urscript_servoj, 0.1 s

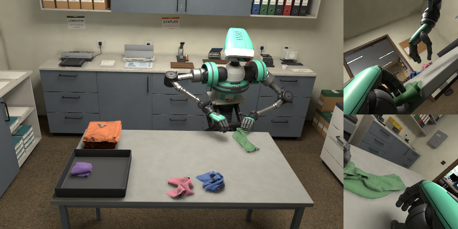R joints 18 91 -29 126 78 -17 0, 473 -235 60, 28 21 -94, 75 57 35, 26, tips 15 27 124, 21 67 125, 4 67 125, -13 68 121, -27 70 110. L joints 44 48 -88 121 -72 -36 114, 410 -49 8, 58 -57 -59, -42 41 -81, 19, tips 15 -31 124, 21 -64 125, 4 -66 125, -13 -64 122, -27 -66 109. Torso joints 215. Base. Camera 2064 -1025 1012, -87 23 -44, 24 97 3
servoj([0.3131, 1.5795, -0.4975, 2.1948, 1.3621, -0.2892, 0.0045]) # right
rq_move(187) # right
set_thumb([0.015, 0.027, 0.124]) # right
set_index([0.021, 0.067, 0.125]) # right
set_middle([0.004, 0.067, 0.125]) # right
set_ring([-0.013, 0.068, 0.121]) # right
set_little([-0.027, 0.070, 0.110]) # right
servoj([0.7745, 0.8392, -1.5306, 2.1052, -1.2623, -0.6318, 1.9937]) # left
rq_move(204) # left
set_thumb([0.015, -0.031, 0.124]) # left
set_index([0.021, -0.064, 0.125]) # left
set_middle([0.004, -0.066, 0.125]) # left
set_ring([-0.013, -0.064, 0.122]) # left
set_little([-0.027, -0.066, 0.109]) # left
set_torso([0.215])
set_base([0.000, 0.000, 0.0000])

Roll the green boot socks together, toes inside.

servoj([0.3131, 1.5795, -0.4975, 2.1946, 1.3629, -0.2891, 0.0037]) # right
servoj([0.8029, 0.8504, -1.5306, 2.1440, -1.1100, -0.6166, 1.8746]) # left
rq_move(255) # left
set_thumb([0.018, -0.058, 0.113]) # left
set_index([0.020, -0.050, 0.120]) # left
set_middle([0.004, -0.058, 0.122]) # left
set_ring([-0.013, -0.060, 0.122]) # left
set_little([-0.027, -0.062, 0.109]) # left
set_base([0.000, 0.000, -0.0001])
